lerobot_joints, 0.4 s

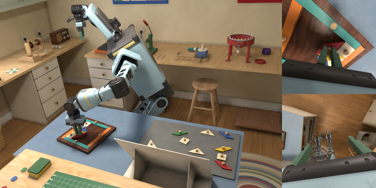R joints 156 38 -81 98 -52 115 -109, 390 -185 447, 0 0 -100, 0 -100 0, 110. L joints -33 99 43 100 -89 72 93, 426 519 43, 0 0 -100, 97 -26 0, 13. Torso joints 400. Base. Camera 110 1813 971, -6 -87 -48, -99 11 -8
{"right_j1.pos": 155.8, "right_j2.pos": 38.1, "right_j3.pos": -81.3, "right_j4.pos": 98.4, "right_j5.pos": -52.1, "right_j6.pos": 114.9, "right_j7.pos": -108.7, "right_grip.pos": 100, "left_j1.pos": -33.3, "left_j2.pos": 99.2, "left_j3.pos": 42.8, "left_j4.pos": 100.3, "left_j5.pos": -88.9, "left_j6.pos": 71.5, "left_j7.pos": 92.6, "left_grip.pos": 12, "t1.pos": 400.0, "forward.pos": 0.0, "left.pos": 0.0, "turn_left.pos": 0.0}

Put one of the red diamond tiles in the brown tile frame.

{"right_j1.pos": 156.1, "right_j2.pos": 38.0, "right_j3.pos": -81.2, "right_j4.pos": 98.0, "right_j5.pos": -52.0, "right_j6.pos": 115.2, "right_j7.pos": -108.7, "right_grip.pos": 100, "left_j1.pos": -34.4, "left_j2.pos": 100.3, "left_j3.pos": 43.0, "left_j4.pos": 99.5, "left_j5.pos": -88.4, "left_j6.pos": 70.3, "left_j7.pos": 92.8, "left_grip.pos": 0, "t1.pos": 397.8, "forward.pos": 0.0, "left.pos": 0.0, "turn_left.pos": 0.0}
